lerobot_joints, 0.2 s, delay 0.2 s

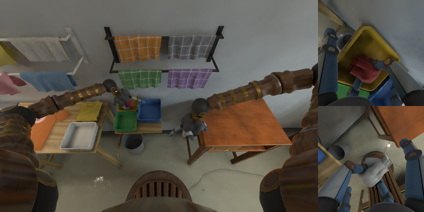R joints 47 94 -126 136 64 -63 -96, 427 -187 120, 0 0 -100, -99 -17 0, 10, tips 0 -16 175, 115 0 177, 0 13 174, -116 0 177. L joints 56 69 -108 96 -115 58 45, 715 243 42, 23 -21 -95, 97 0 24, 10, tips 0 9 176, 129 0 171, 0 -21 176, -124 0 174. Torso joints 406. Base. Head 0 55. Camera 110 0 860, 58 0 -82, 0 -100 0
{"right_j1.pos": 47.5, "right_j2.pos": 93.5, "right_j3.pos": -126.0, "right_j4.pos": 136.2, "right_j5.pos": 64.4, "right_j6.pos": -63.4, "right_j7.pos": -95.7, "right_grip.pos": 5, "right_thumb_x.pos": 0.0, "right_thumb_y.pos": -16.0, "right_thumb_z.pos": 175.5, "right_index_x.pos": 115.1, "right_index_y.pos": 0.0, "right_index_z.pos": 177.1, "right_middle_x.pos": -0.4, "right_middle_y.pos": 13.2, "right_middle_z.pos": 174.2, "right_ring_x.pos": -115.9, "right_ring_y.pos": 0.0, "right_ring_z.pos": 177.2, "left_j1.pos": 55.9, "left_j2.pos": 69.0, "left_j3.pos": -107.8, "left_j4.pos": 95.9, "left_j5.pos": -115.3, "left_j6.pos": 57.7, "left_j7.pos": 45.5, "left_grip.pos": 5, "left_thumb_x.pos": 0.0, "left_thumb_y.pos": 8.8, "left_thumb_z.pos": 176.2, "left_index_x.pos": 129.3, "left_index_y.pos": 0.0, "left_index_z.pos": 170.9, "left_middle_x.pos": -0.3, "left_middle_y.pos": -21.1, "left_middle_z.pos": 175.9, "left_ring_x.pos": -123.9, "left_ring_y.pos": 0.0, "left_ring_z.pos": 174.2, "t1.pos": 405.8, "forward.pos": 0.0, "left.pos": 0.0, "turn_left.pos": 0.0, "pan.pos": -0.1, "tilt.pos": 54.5}

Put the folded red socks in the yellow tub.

{"right_j1.pos": 47.5, "right_j2.pos": 93.5, "right_j3.pos": -126.0, "right_j4.pos": 136.2, "right_j5.pos": 64.4, "right_j6.pos": -63.4, "right_j7.pos": -95.7, "right_grip.pos": 0, "right_thumb_x.pos": 0.0, "right_thumb_y.pos": -12.5, "right_thumb_z.pos": 173.6, "right_index_x.pos": 115.8, "right_index_y.pos": 0.0, "right_index_z.pos": 176.9, "right_middle_x.pos": -0.5, "right_middle_y.pos": 7.7, "right_middle_z.pos": 171.3, "right_ring_x.pos": -115.5, "right_ring_y.pos": 0.0, "right_ring_z.pos": 177.3, "left_j1.pos": 56.0, "left_j2.pos": 69.1, "left_j3.pos": -107.8, "left_j4.pos": 96.4, "left_j5.pos": -115.5, "left_j6.pos": 57.9, "left_j7.pos": 45.8, "left_grip.pos": 4, "left_thumb_x.pos": 0.0, "left_thumb_y.pos": 7.8, "left_thumb_z.pos": 176.2, "left_index_x.pos": 131.3, "left_index_y.pos": 0.0, "left_index_z.pos": 169.9, "left_middle_x.pos": -0.3, "left_middle_y.pos": -20.2, "left_middle_z.pos": 176.0, "left_ring_x.pos": -130.9, "left_ring_y.pos": 0.0, "left_ring_z.pos": 169.2, "t1.pos": 405.8, "forward.pos": 0.0, "left.pos": 0.0, "turn_left.pos": 0.0, "pan.pos": -0.1, "tilt.pos": 54.5}
